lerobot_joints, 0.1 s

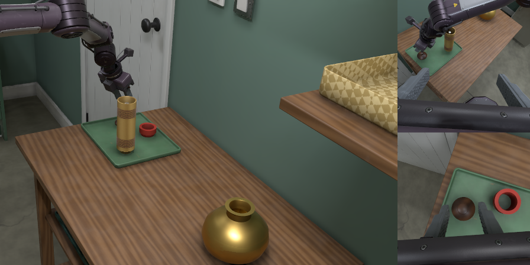R joints 93 20 -123 64 -42 -3 -47, 700 -143 116, 45 6 -89, 13 -99 0, 46. L joints 99 56 -62 125 -66 22 -68, 418 29 468, 20 -71 -68, -91 -39 13, 110. Torso joints 720. Base. Camera -323 -1287 837, 69 54 -48, 65 -75 10
{"right_j1.pos": 93.0, "right_j2.pos": 19.8, "right_j3.pos": -122.6, "right_j4.pos": 64.4, "right_j5.pos": -41.6, "right_j6.pos": -2.9, "right_j7.pos": -47.3, "right_grip.pos": 42, "left_j1.pos": 98.7, "left_j2.pos": 55.8, "left_j3.pos": -62.3, "left_j4.pos": 125.1, "left_j5.pos": -65.7, "left_j6.pos": 22.1, "left_j7.pos": -68.0, "left_grip.pos": 100, "t1.pos": 720.2, "forward.pos": 0.0, "left.pos": 0.0, "turn_left.pos": 0.0}

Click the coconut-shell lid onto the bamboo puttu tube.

{"right_j1.pos": 91.0, "right_j2.pos": 18.9, "right_j3.pos": -122.8, "right_j4.pos": 63.1, "right_j5.pos": -39.6, "right_j6.pos": -3.9, "right_j7.pos": -47.7, "right_grip.pos": 42, "left_j1.pos": 98.7, "left_j2.pos": 55.8, "left_j3.pos": -62.3, "left_j4.pos": 125.2, "left_j5.pos": -65.6, "left_j6.pos": 22.1, "left_j7.pos": -68.0, "left_grip.pos": 100, "t1.pos": 720.3, "forward.pos": 0.0, "left.pos": -0.1, "turn_left.pos": 0.0}
